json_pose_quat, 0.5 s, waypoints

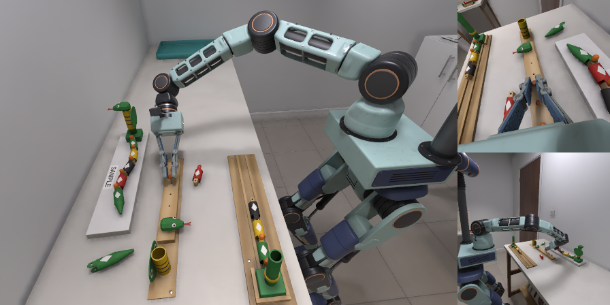R 611 -14 66, 0 76 -65, 100 0 0, 12. Base. Camera 478 553 589, -7 -77 -63, -100 10 -1
{"arm": {"position": [0.611, -0.014, 0.066], "rotation": [0.298, -0.641, -0.642, -0.296], "gripper": 0.012}, "base": [0.000, 0.000, 0.000]}

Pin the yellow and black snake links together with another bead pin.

{"arm": {"position": [0.560, 0.020, 0.108], "gripper": 0.009}}
